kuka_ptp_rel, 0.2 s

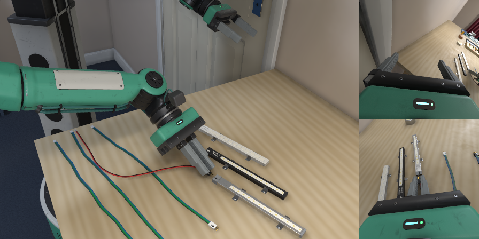R joints -14 46 -34 111 149 64 95, 431 -397 20, 70 -41 -58, -51 -86 -1, 9. L joints 6 33 -56 118 -29 -42 -109, 478 47 128, 83 -41 -39, -35 -91 21, 110. Torso joints 794. Camera 479 -901 538, -16 77 -61, 98 20 0

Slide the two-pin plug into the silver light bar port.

R: PTP_REL {A1 0.21, A2 -0.07, A3 0.04, A4 -0.40, A5 0.10, A6 -0.29, A7 -0.02}
R: GRIP(0.2)
